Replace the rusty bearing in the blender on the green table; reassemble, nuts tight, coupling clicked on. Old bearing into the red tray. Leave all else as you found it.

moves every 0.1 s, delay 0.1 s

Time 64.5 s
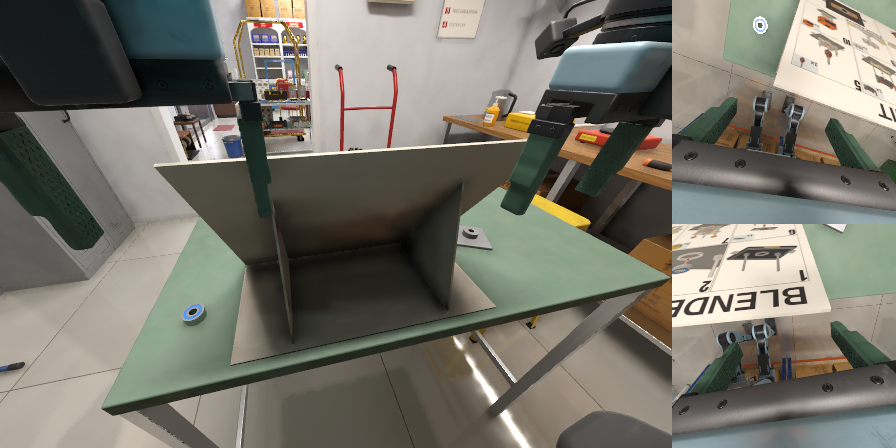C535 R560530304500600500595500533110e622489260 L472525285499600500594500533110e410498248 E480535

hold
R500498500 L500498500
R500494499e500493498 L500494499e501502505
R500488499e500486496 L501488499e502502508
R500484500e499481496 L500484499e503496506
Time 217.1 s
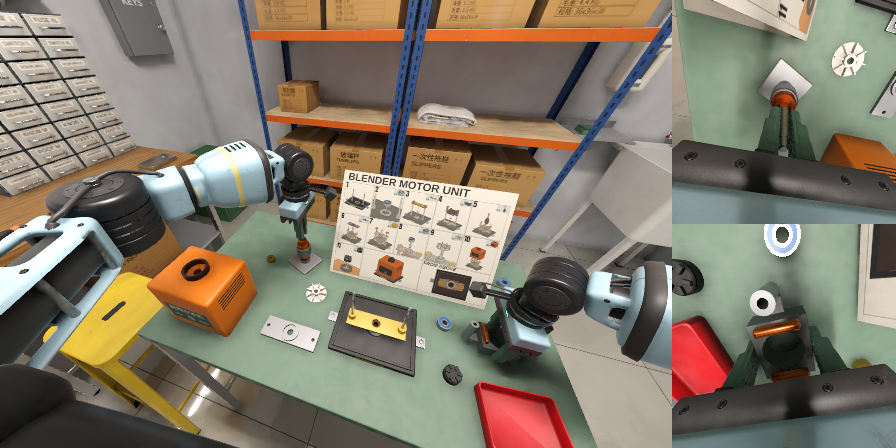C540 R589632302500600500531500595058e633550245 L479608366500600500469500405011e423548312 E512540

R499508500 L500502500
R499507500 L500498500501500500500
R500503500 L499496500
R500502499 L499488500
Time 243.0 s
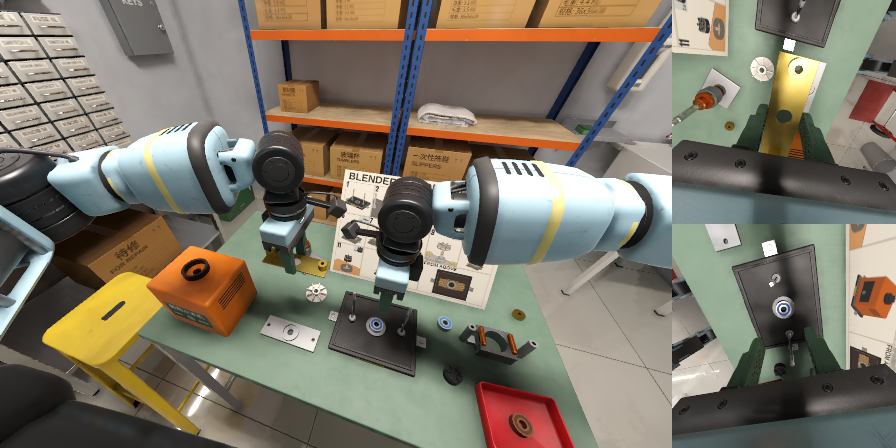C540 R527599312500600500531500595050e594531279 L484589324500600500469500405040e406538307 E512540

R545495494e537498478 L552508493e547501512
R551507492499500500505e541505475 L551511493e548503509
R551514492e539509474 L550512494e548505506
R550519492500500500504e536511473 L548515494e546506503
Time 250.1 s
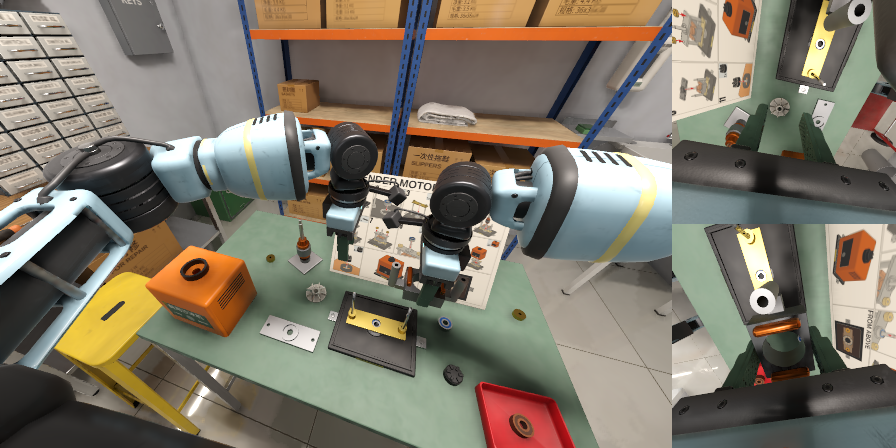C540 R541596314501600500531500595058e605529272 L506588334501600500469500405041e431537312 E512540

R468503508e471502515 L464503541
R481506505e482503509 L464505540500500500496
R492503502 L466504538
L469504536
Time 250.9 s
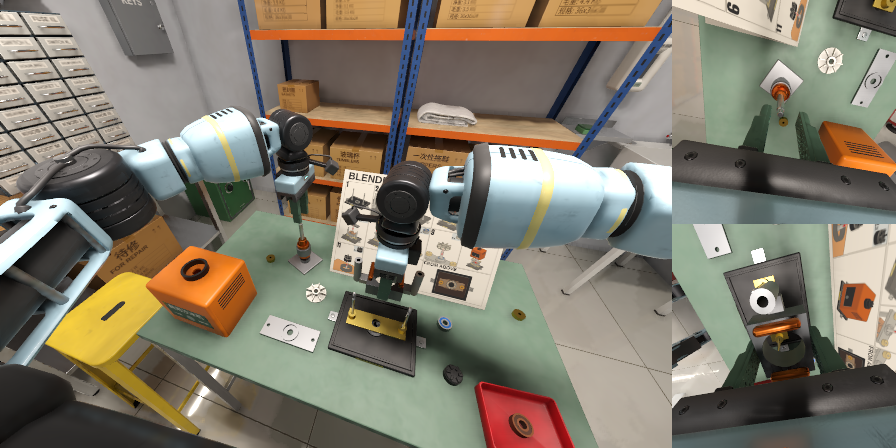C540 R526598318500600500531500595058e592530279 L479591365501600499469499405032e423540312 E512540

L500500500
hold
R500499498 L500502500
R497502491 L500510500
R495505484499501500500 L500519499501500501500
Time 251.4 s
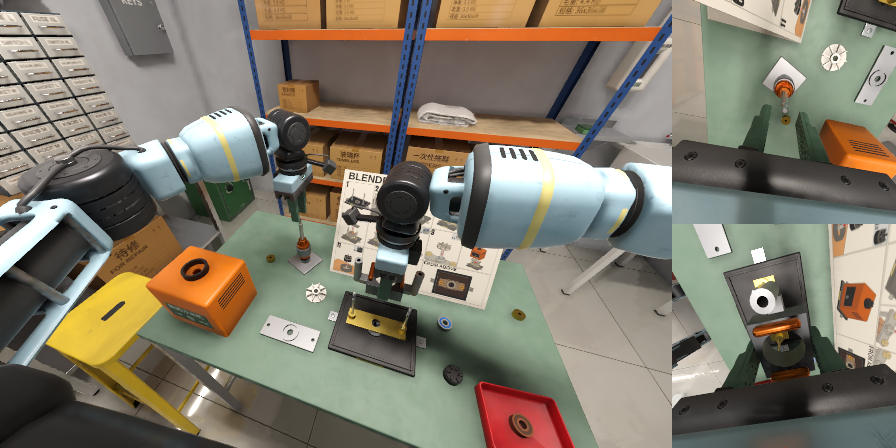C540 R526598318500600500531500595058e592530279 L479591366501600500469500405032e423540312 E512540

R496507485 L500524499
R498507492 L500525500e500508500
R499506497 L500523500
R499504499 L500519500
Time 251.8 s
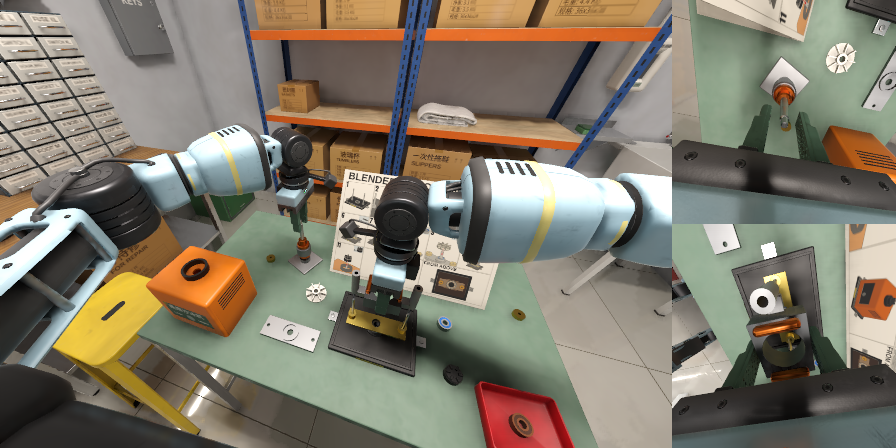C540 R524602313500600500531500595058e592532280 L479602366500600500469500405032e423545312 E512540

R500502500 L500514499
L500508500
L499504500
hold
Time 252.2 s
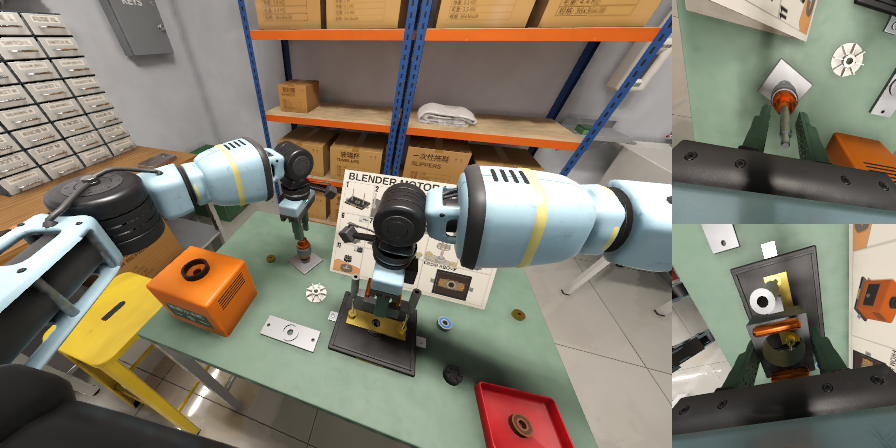C540 R524604313500600499531501595058e592533280 L479608366500600500469500405032e423547312 E512540

hold
L500500500500500500468
hold
hold
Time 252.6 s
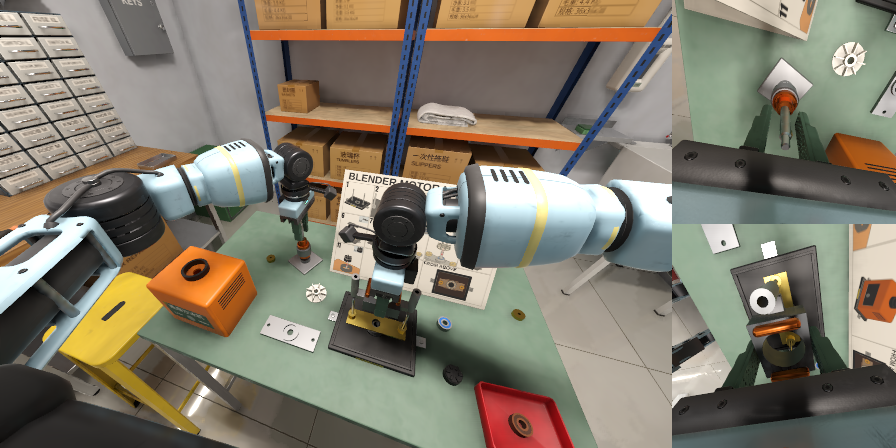C540 R524604313500600499531501595058e592533280 L479608366500600500469500405023e423548312 E512540

hold
hold
hold
R500507500
R500517500
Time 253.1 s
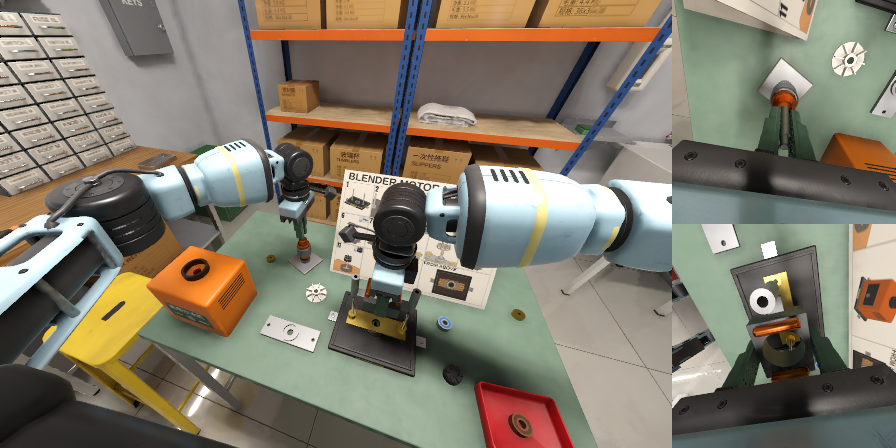C540 R524604313500600499531501595058e592533280 L479608366500600500469500405011e423548312 E512540

R500523500
R500522500e498510502
R500523500e498510502
R500522500e498511502
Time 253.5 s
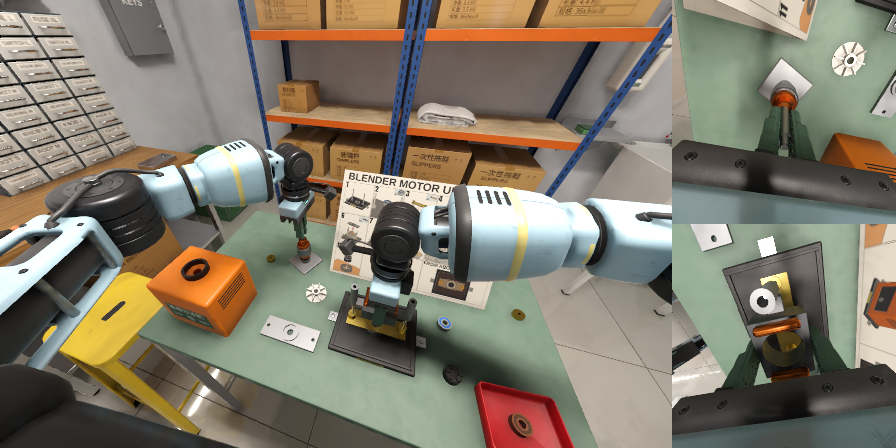C540 R524614313500600499531501595058e592538281 L479608366500600500469500405011e423548312 E512540

R500519500e497510502
R501514501e498508501
R500509501e498506501
R500506500e498504501
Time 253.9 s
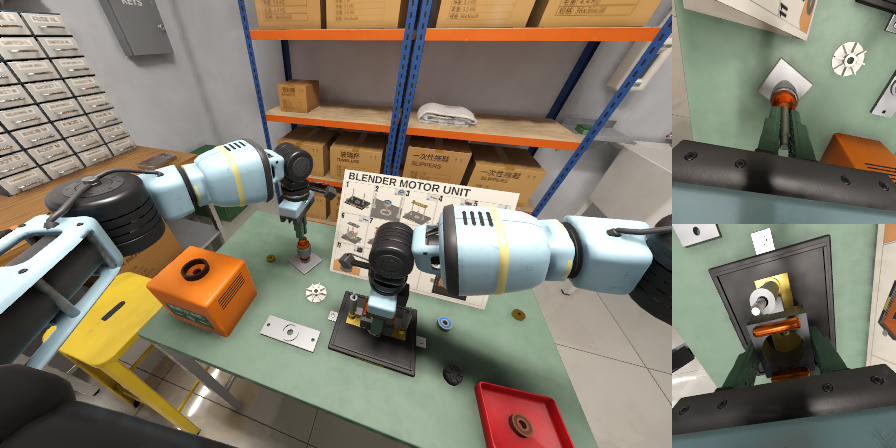C540 R524623313500600500531500595058e591543282 L479608366500600500469500405011e423548312 E512540

R500503500e498502501
Re498502501
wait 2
R500505500500500500518
R500504500 L500498500
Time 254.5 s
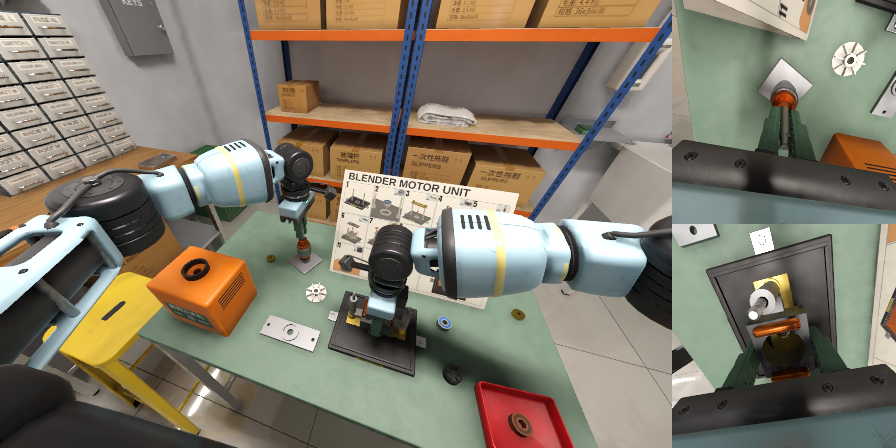C540 R524624313500600500531500595058e591543282 L479608366500600500469500405011e423548312 E512540

L500489500
R500497500 L501477499
R500487499 L506464494
R501476498 L512457487
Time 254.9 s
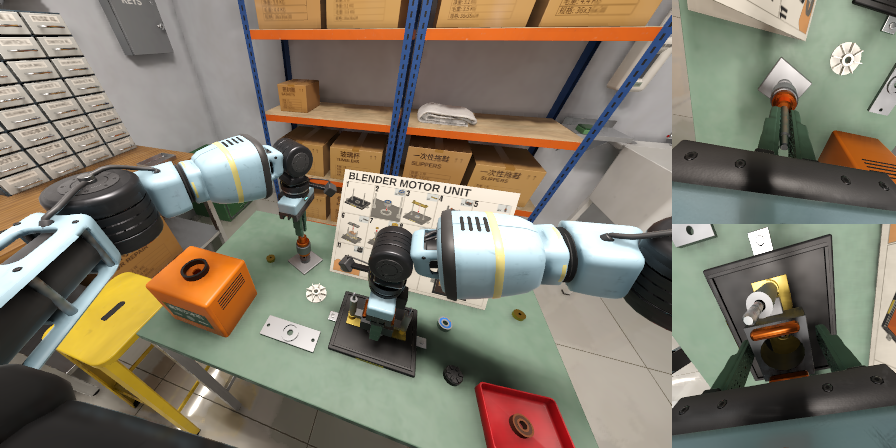C540 R524624313500600500531500595076e591544281 L479604366500600500469500405011e423546312 E512540

R501463499e504477497 L519458479e501477498
R501454499e503472496 L525463472e503478498
R502451499e505473494 L528469468
R507454500500500500495e507478493 L530472466
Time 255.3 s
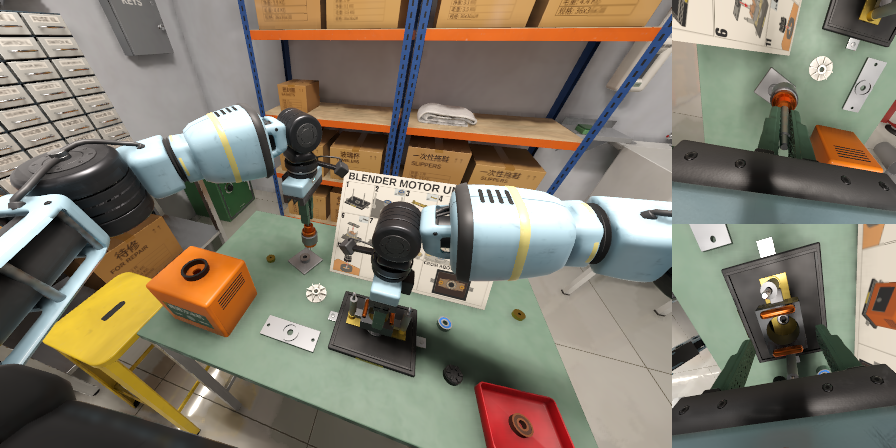C540 R524609313500600500531500595076e592535280 L486587357500600500469500405011e423537312 E512540

R521464501e517482488 L532476465
R537476502500500500491 L533478464
R547488503 L534481463
R551496504499500500496 L534484462
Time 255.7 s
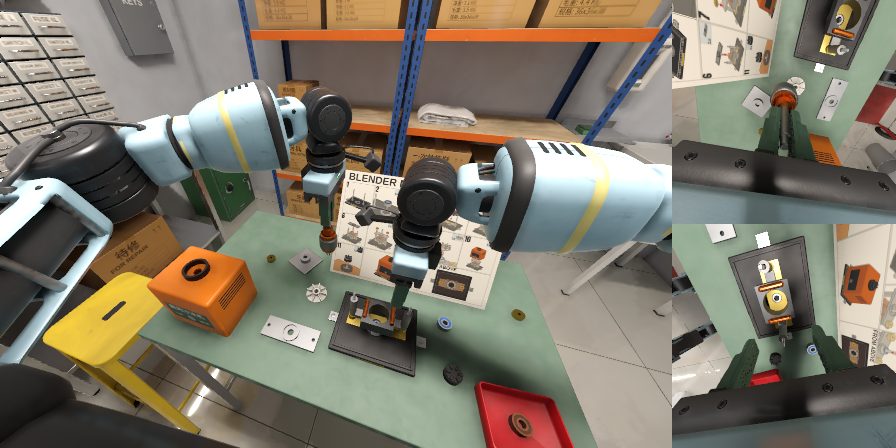C540 R534594314500600501531500595067e600527275 L500577342500600501469501405011e429532312 E512540

R552501504e532503478 L534485462
R552505504500500500496e530504477 L534488462e524490498
R551508503e528507477 L534493461e526490497
R550510504500500500496e524508478 L533497463e526492497
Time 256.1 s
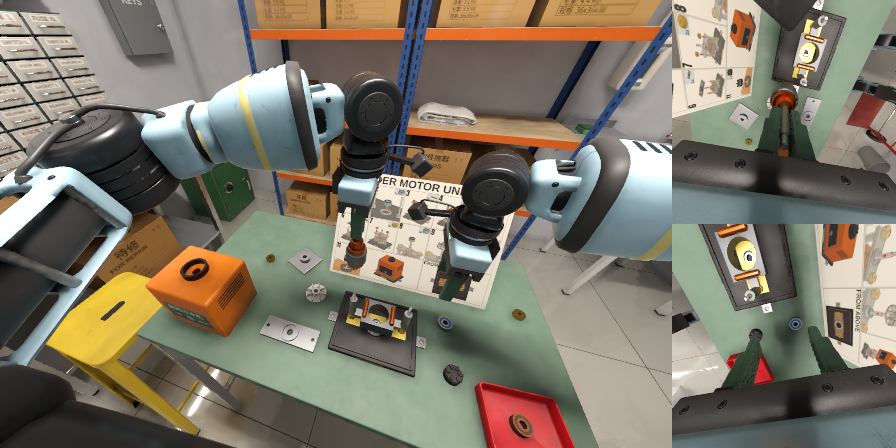C540 R559594315499600500531500595059e618529262 L516571323500600500469500405011e442526311 E512540

R550514504 L525509471
R549515505500500499496 L516517482
R548517504 L508521492
R547520504500501500496 L502519497
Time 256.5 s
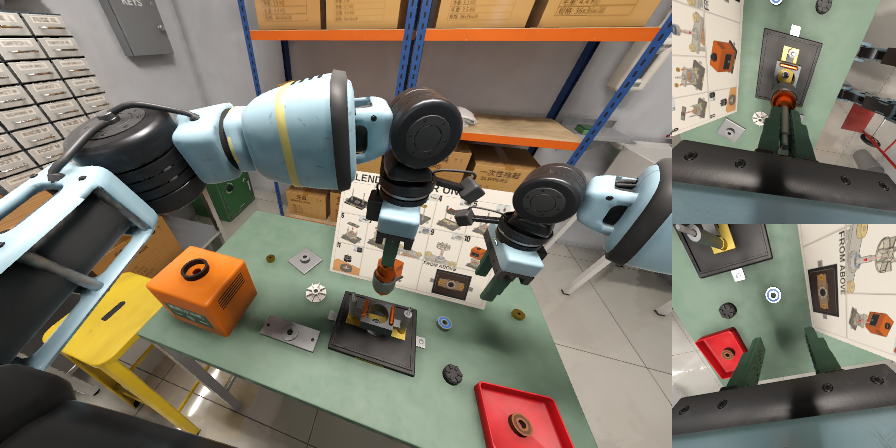C540 R579599317500600500531501595051e624533256 L525575312500600500469500405011e448528311 E512540

R546522504e512510485 L500511500
R545525503501500500497e510510487
R543529503e508513490
R540533503500500500496e505515494
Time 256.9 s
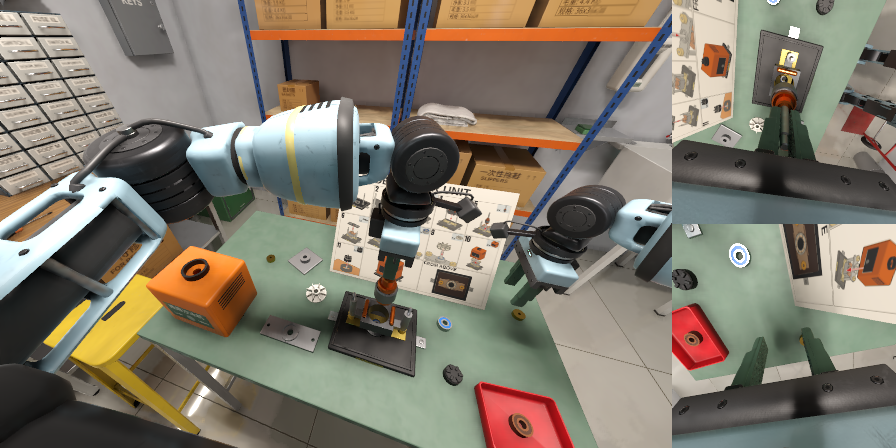C540 R602610318500600500531500595044e631540248 L526581311500600500469500405011e448531311 E512540

R533536504e502516498
R525537503e500517500
R514532501e499515501
R506523501e498509502
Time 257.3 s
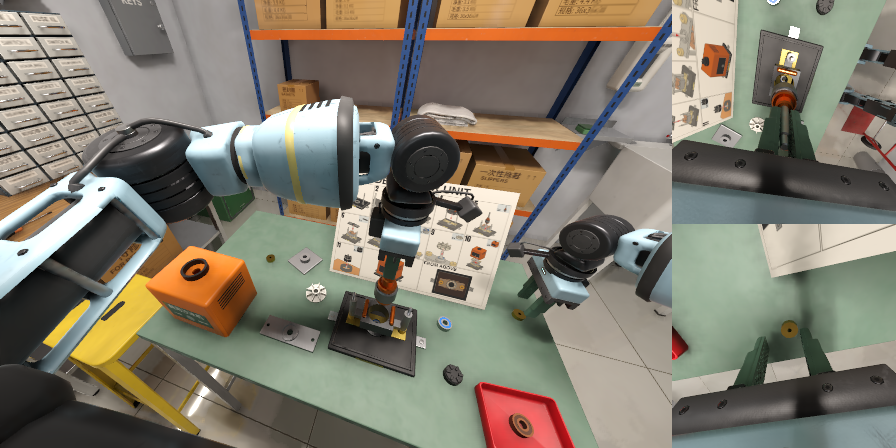C540 R614624319499600499531501595040e631546248 L526581311500600500469500405011e448531311 E512540

R502512500
hold
hold
hold
hold
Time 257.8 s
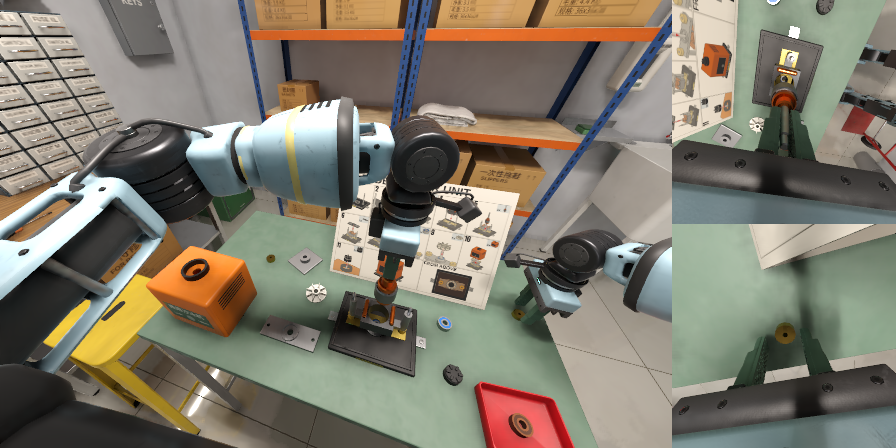C540 R616631319500600499531501595040e631548249 L526581311500600500469500405011e448531311 E512540

R500502500501496500500 L499508499
R500504501501492500500 L499518500
R499506501500491500500 L499523500
R499507502500492500500 L499523500e498511502
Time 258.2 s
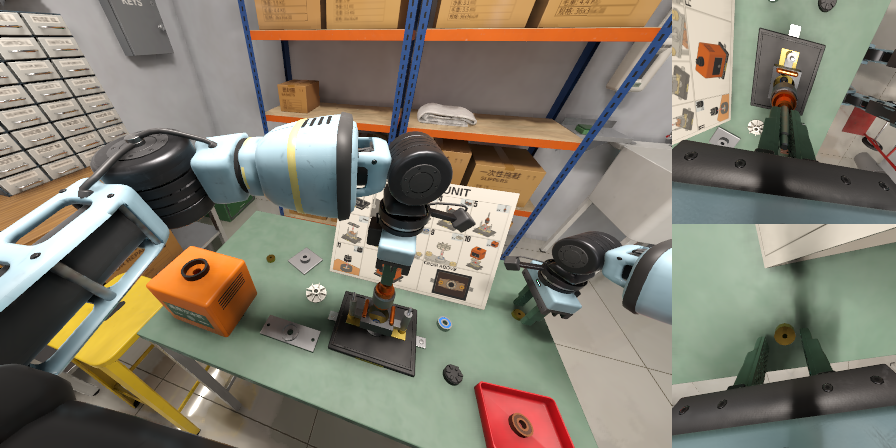C540 R616632320500600500524500597040e631549248 L526586312500600500469500405011e448534312 E512540

R500509500 L498525500e498509501
R500508499501499500460 L499523500
R500504500 L500518500
L499517499
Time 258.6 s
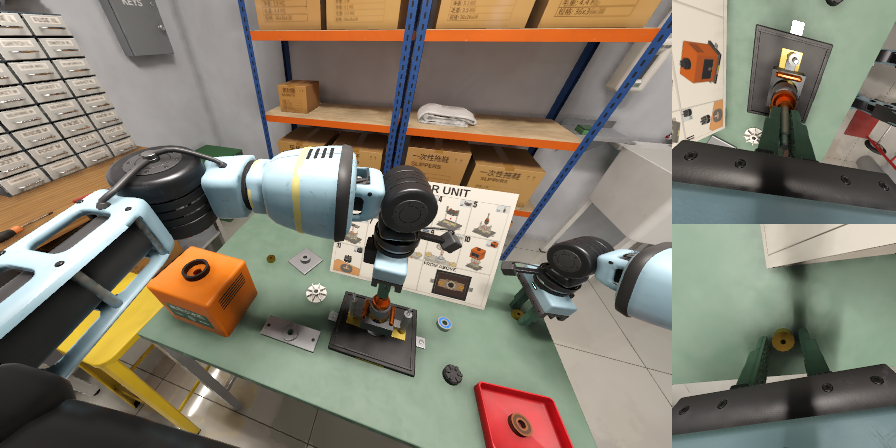C540 R616636320500600501518499598029e630551249 L526598312501600500469500405011e448539312 E512540

L500511500
L500509500
L500507500
L500505500
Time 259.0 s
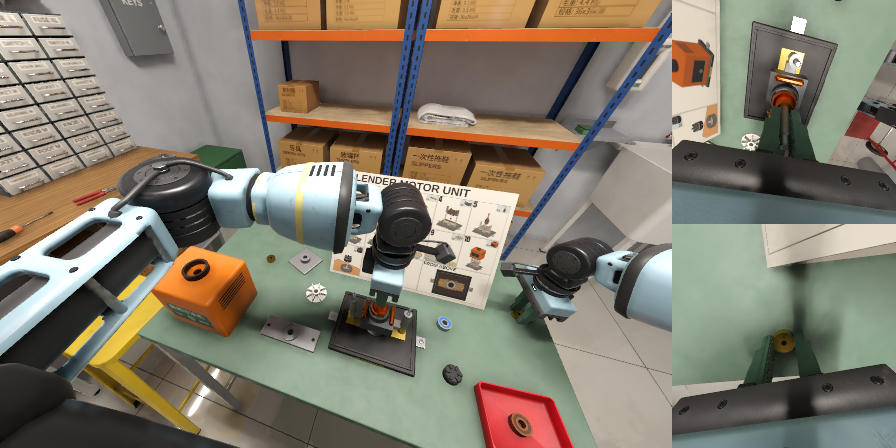C540 R616636320500600501518499598025e630551249 L525604312501600500469500405011e448543313 E512540

hold
hold
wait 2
L500500500
L500502500
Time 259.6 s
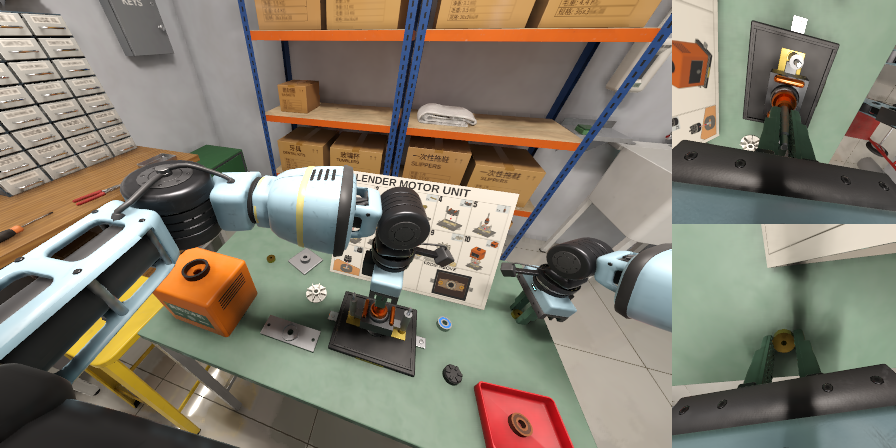C540 R616636320500600501518499598025e630551249 L525605312501600500469500405011e448544313 E512540

L500504500
L500504500
L500504500
L500503500
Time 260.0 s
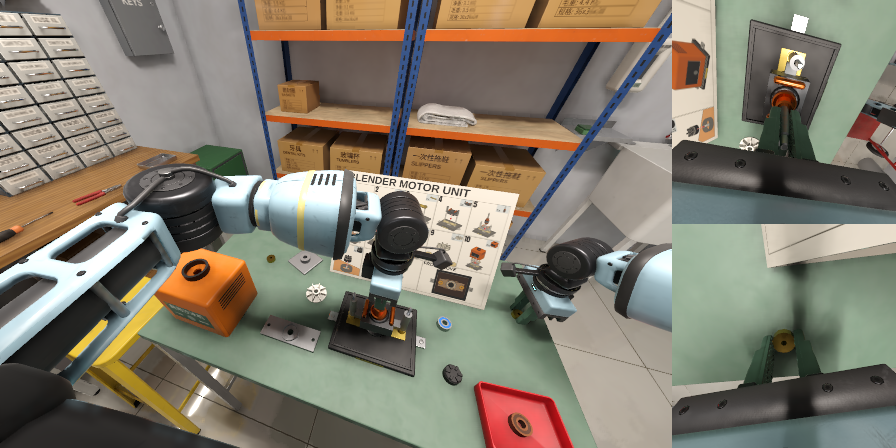C540 R616636320500600501518499598025e630551249 L525607312501600500469500405011e448545313 E512540

L500504500
hold
hold
L500504500500500500519
L500501500
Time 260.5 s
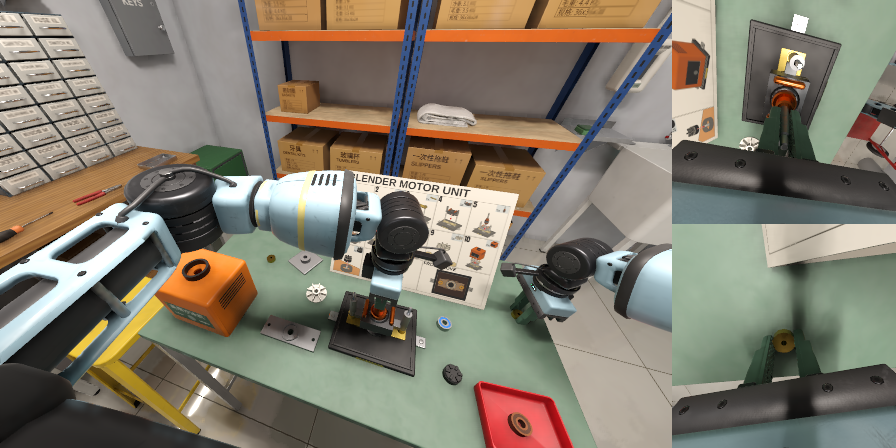C540 R616636320500600501518499598025e630551250 L526607312500600500469500405012e448545313 E512540

L500489500
L500475500
L500464499e499477499
L499460499500500500503
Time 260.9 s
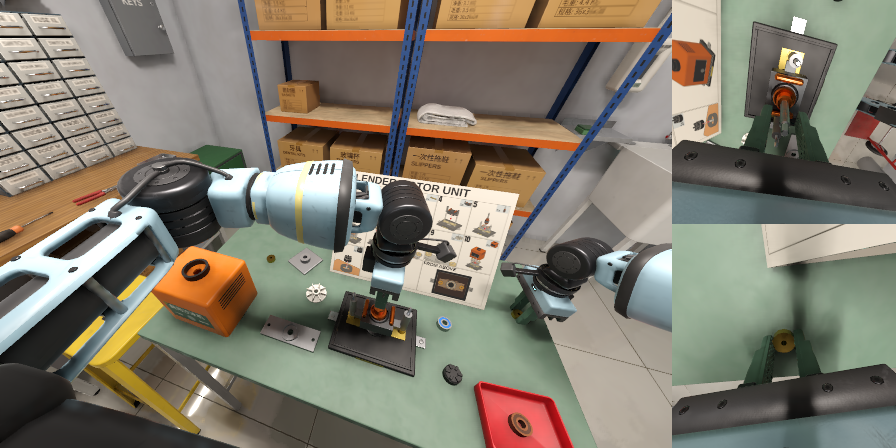C540 R616636320500600501518499598025e630551249 L526598312501600500469500405030e448540312 E512540

L491470499
L482486499500499500505
L469504499
L461518498500500500506
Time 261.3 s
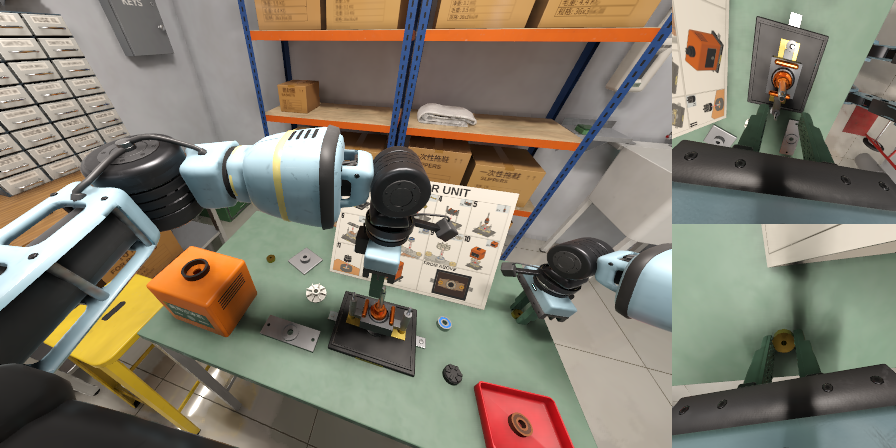C540 R616636320500600501518499598025e630551249 L520590311501600501470501405038e443535312 E512540

L457528498
L457531497499500500506e458513497
L458533497
L459535498500500500506
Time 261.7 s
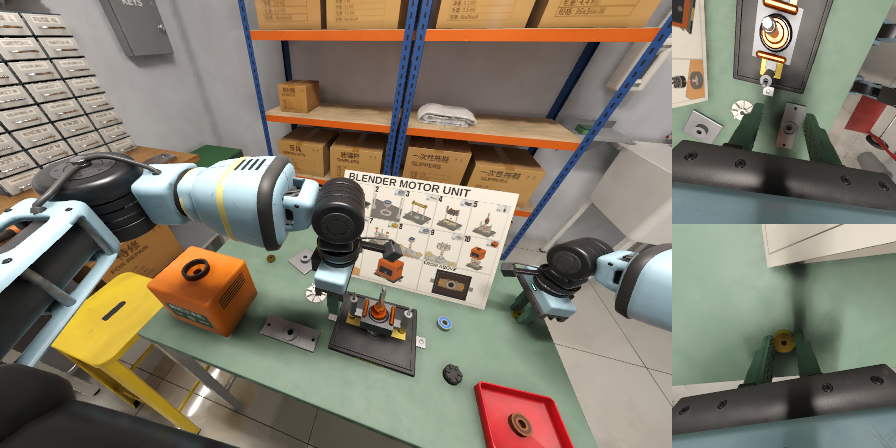C540 R616636320500600501518499598024e630551249 L501602311501600500470501405050e425541312 E512540

L460537498
L462536498500500501506
L465537497
L468536498
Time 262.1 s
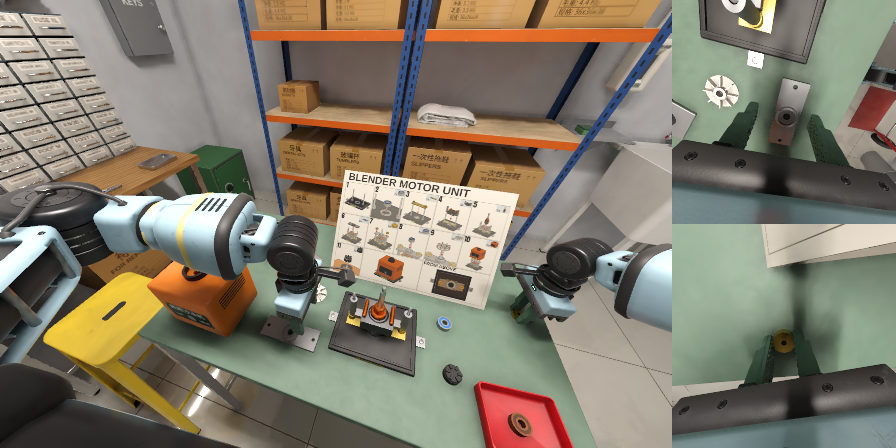C540 R616636320500600501518499598024e630551249 L484618310501600500470500405062e409549309 E512540

L477530499
L487522499e491507496
L494511499
L499503500500500500503
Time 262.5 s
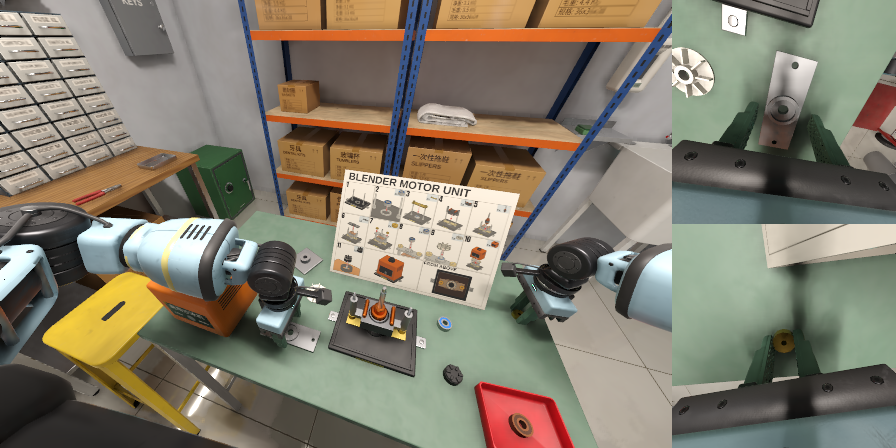C540 R616635320500600501518499598024e630551249 L475630309500600500470500405062e401554304 E512540

hold
hold
hold
hold
L500507501500501500500
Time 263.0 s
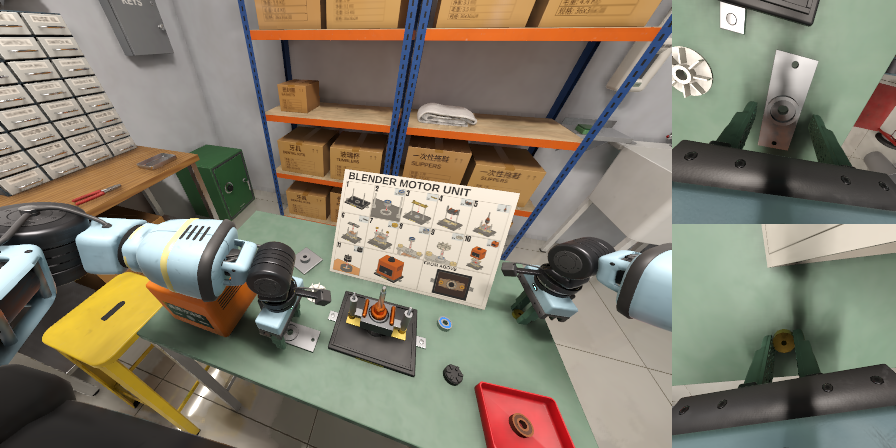C540 R616635320500600501518499598024e630551249 L475630309501600500470500405065e400555304 E512540

L499514501
L499513501
L500508500
L500504500
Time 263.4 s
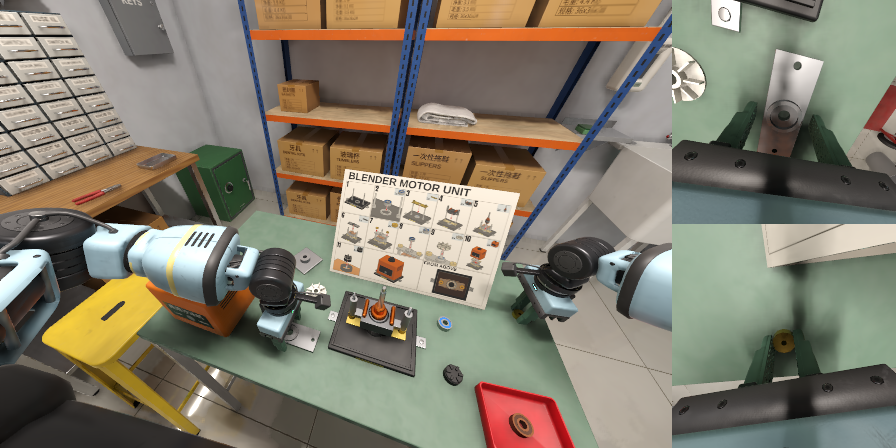C540 R616635320500600501518499598024e630551249 L475634310501600500469500405065e401557304 E512540

L500502500
hold
L500500500500500500460
L500500500500500500460
L500500500500500500460
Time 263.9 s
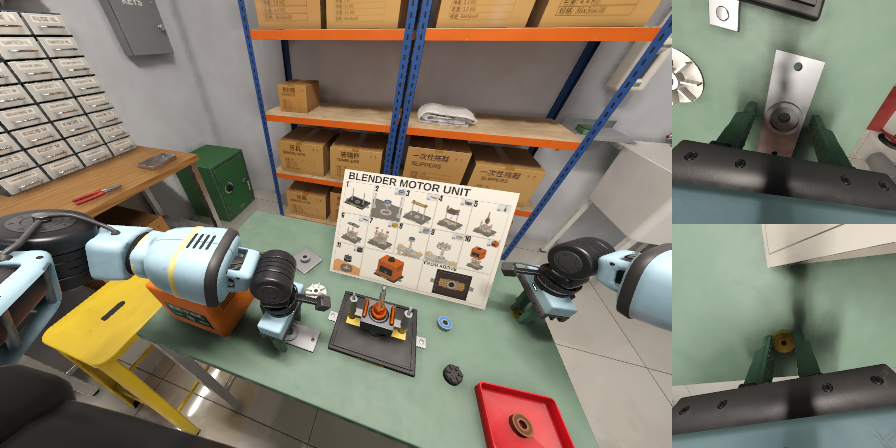C540 R616635320500600501518499598024e630551249 L475635310501600500469500405060e401557304 E512540

L500500500500500500460
L500500500500500500490
L500500500500500500490
L500500500500500500490
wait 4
L500489500
L500477500
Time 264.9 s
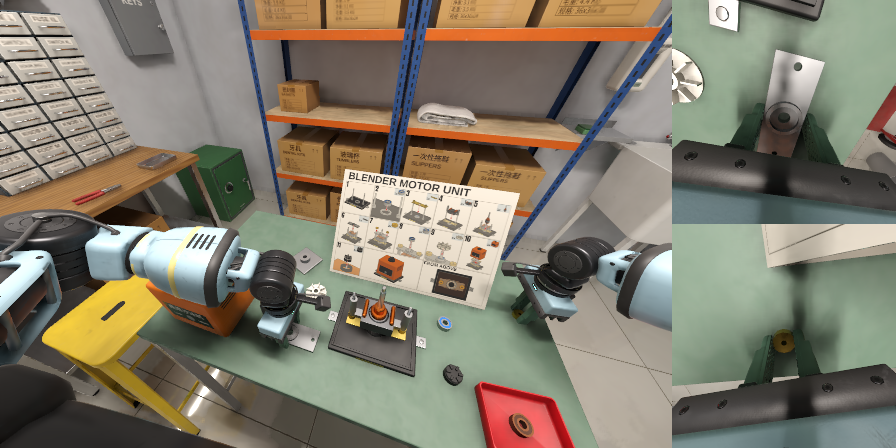C540 R616635320500600501518499598024e630551249 L475635310501600500469500405048e401557304 E512540

L502464501
L504456501
L508453501e504474503
L513453502e510473505
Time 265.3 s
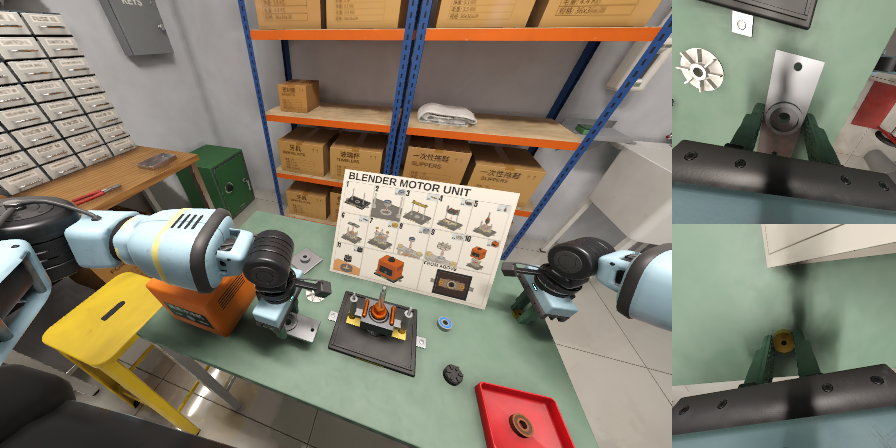C540 R616635320500600501518499598024e630551249 L476621310501600501469501405048e399551304 E512540

L521456504
L527459505
L533465506
L539470508
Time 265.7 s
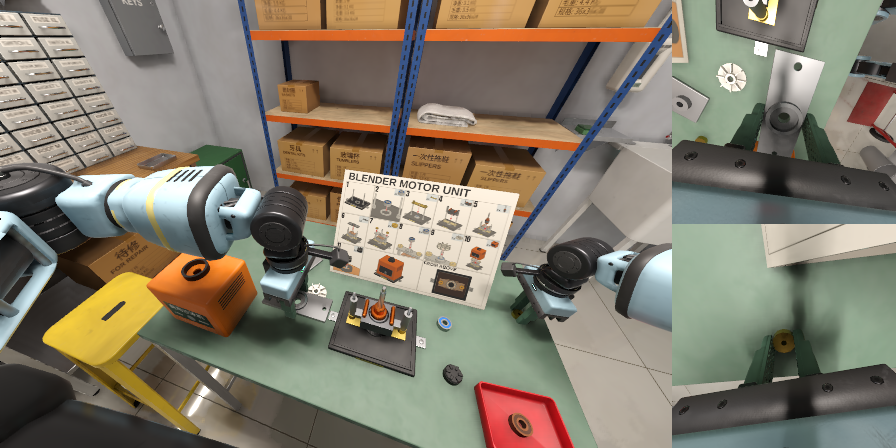C540 R616636320500600501518499598024e630551249 L484602311500600500469500405048e407541308 E512540

L543477509e542486510
L545482509e545489508
L547487509e547493506
L548491509e547495503
